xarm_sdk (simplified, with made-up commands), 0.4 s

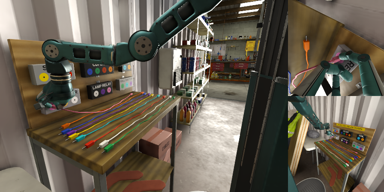R 688 129 78, 66 -29 -69, 63 -28 72, 31, tips 0 29 106, 16 9 146, -21 12 149. Base. Camera 202 561 267, 25 -93 -27, -97 -25 -2
arm.set_servo_cartesian([688.2, 128.5, 77.8, 133.7, 0.1, 66.1])
arm.set_gripper_position(179)
arm.move_thumb(0.0, 29.0, 106.1)
arm.move_index(15.7, 9.0, 145.7)
arm.move_middle(-21.2, 12.3, 149.2)
base.move(0.0, 0.0, 0.0)

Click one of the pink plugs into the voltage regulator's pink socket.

arm.set_servo_cartesian([688.3, 129.1, 78.7, 133.6, 0.0, 66.1])
arm.set_gripper_position(222)
arm.move_thumb(0.0, 29.0, 104.5)
arm.move_index(25.4, 14.7, 151.7)
arm.move_middle(-20.3, 11.8, 150.9)
